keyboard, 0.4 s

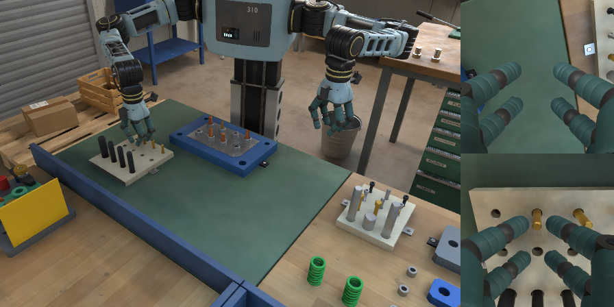R -282 643 1000, 0 100 0, 79 0 -61, 14, tips 19 -15 131, 19 15 131, -19 15 131, -19 -14 131. L 262 503 848, 0 100 0, 59 0 -81, 27, tips 18 21 131, 19 -22 131, -19 -21 131, -19 21 131. Base. Camera 1570, 0 57 82, 100 -1 0

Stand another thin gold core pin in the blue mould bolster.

R> x9 thumb 0 4 0 index 0 -5 0 middle 0 -5 0 ring 0 4 0
